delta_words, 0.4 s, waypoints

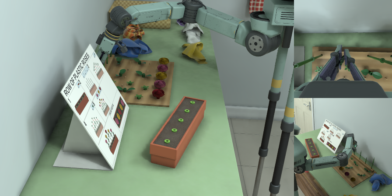R -196 706 1717, -42 91 3, 9 0 100, 6. Base. Camera 806, 1 44 90, 100 -3 0

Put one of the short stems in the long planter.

R right 19 up 62 near 12 tipaway 0 close 6 B500500500
